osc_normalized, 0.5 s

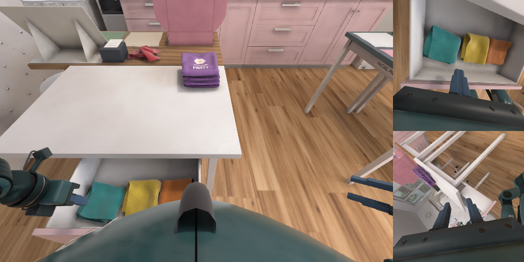R 284 -405 865, 57 70 -43, -61 1 -79, 37. L 269 308 819, 16 -23 -96, -5 -97 22, 0. Base. Head 0 49. Camera 107 0 1290, 66 0 -75, 0 -100 0

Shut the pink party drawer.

[0.000, 0.000, 0.000, 0.000, 0.000, 0.000, 0.32, -0.468, 0.092, -0.034, -0.292, -0.381, -0.078, 1.00, 0.000, 0.000, 0.000, 0.000, 0.000]
